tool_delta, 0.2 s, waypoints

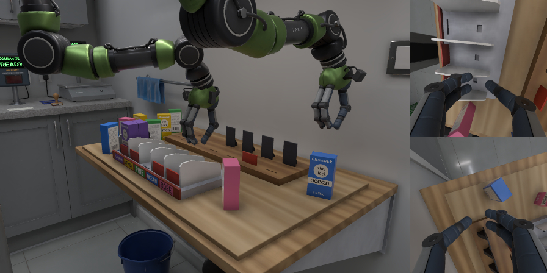R 328 158 757, -6 98 -19, -89 -14 -44, 23, tips 0 -21 146, 12 20 146, -12 20 146. L -19 213 798, -14 98 -13, 77 19 61, 23, tips 0 21 145, 12 -20 147, -12 -19 147. Base. Camera 338, 0 25 97, 100 0 0

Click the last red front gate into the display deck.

R500500500t500500500i500500500m500500500 L478569494497501499501t500500500i500500500m500500500 B500500500
